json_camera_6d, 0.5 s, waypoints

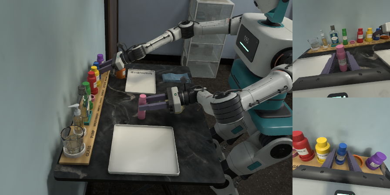R -274 -142 1330, -91 35 22, -2 -56 83, 45. L -20 30 1079, -98 15 9, -1 -57 82, 43. Base. Camera 710, 7 -82 -56
{"right": {"position": [-0.274, -0.142, 1.330], "rotation": [-0.410, -0.749, -0.521, -0.017, -0.564, 0.826], "gripper": 0.045}, "left": {"position": [-0.020, 0.030, 1.079], "rotation": [-0.179, -0.810, -0.559, -0.012, -0.566, 0.824], "gripper": 0.043}, "base": [0.000, 0.000, 0.000]}

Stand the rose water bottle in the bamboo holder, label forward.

{"right": {"position": [-0.274, -0.142, 1.330], "rotation": [-0.409, -0.749, -0.521, -0.017, -0.564, 0.826], "gripper": 0.045}, "left": {"position": [-0.024, 0.030, 1.080], "rotation": [-0.179, -0.811, -0.557, -0.004, -0.565, 0.825], "gripper": 0.023}, "base": [0.000, 0.000, 0.000]}
